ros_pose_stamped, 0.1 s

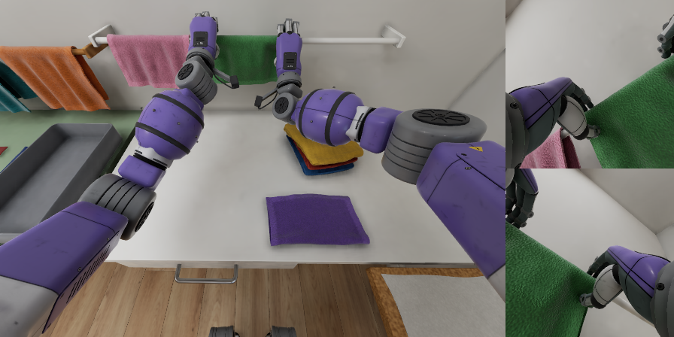R 789 -81 1097, 100 0 -7, 7 0 100, 37, tips 15 21 124, 21 73 126, 4 73 126, -13 74 122. L 787 110 1101, 91 1 -40, -40 0 -91, 38, tips 15 -20 124, 21 -73 126, 4 -73 126, -13 -74 122. Base. Head 0 52. Camera 168 0 1288, 62 0 -78, 0 -100 0
right_pose: {position: {x: 0.7889, y: -0.0814, z: 1.0971}, orientation: {x: 0.519, y: 0.516, z: 0.482, w: 0.483}}
right_gripper: {position: 0.0375}
right_thumb: {thumb_x: 0.0145, thumb_y: 0.0208, thumb_z: 0.1242}
right_index: {index_x: 0.0209, index_y: 0.0732, index_z: 0.1255}
right_middle: {middle_x: 0.0038, middle_y: 0.0732, middle_z: 0.1258}
right_ring: {ring_x: -0.0126, ring_y: 0.0738, ring_z: 0.1220}
left_pose: {position: {x: 0.7869, y: 0.1104, z: 1.1010}, orientation: {x: -0.595, y: 0.591, z: -0.382, w: 0.389}}
left_gripper: {position: 0.0377}
left_thumb: {thumb_x: 0.0149, thumb_y: -0.0205, thumb_z: 0.1245}
left_index: {index_x: 0.0210, index_y: -0.0731, index_z: 0.1257}
left_middle: {middle_x: 0.0038, middle_y: -0.0731, middle_z: 0.1256}
left_ring: {ring_x: -0.0125, ring_y: -0.0740, ring_z: 0.1216}
base: {forward: 0.0000, left: 0.0000, turn_left: 0.000}
head: {pan: 0.000, tilt: 0.902}

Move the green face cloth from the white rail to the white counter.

right_pose: {position: {x: 0.7890, y: -0.0815, z: 1.0970}, orientation: {x: 0.519, y: 0.516, z: 0.482, w: 0.483}}
right_gripper: {position: 0.0377}
right_thumb: {thumb_x: 0.0145, thumb_y: 0.0205, thumb_z: 0.1243}
right_index: {index_x: 0.0209, index_y: 0.0731, index_z: 0.1248}
right_middle: {middle_x: 0.0038, middle_y: 0.0734, middle_z: 0.1259}
right_ring: {ring_x: -0.0126, ring_y: 0.0742, ring_z: 0.1220}
left_pose: {position: {x: 0.7869, y: 0.1104, z: 1.1008}, orientation: {x: -0.595, y: 0.591, z: -0.382, w: 0.389}}
left_thumb: {thumb_x: 0.0147, thumb_y: -0.0205, thumb_z: 0.1248}
left_index: {index_x: 0.0215, index_y: -0.0733, index_z: 0.1257}
left_ring: {ring_x: -0.0126, ring_y: -0.0743, ring_z: 0.1216}
head: {pan: 0.000, tilt: 0.903}
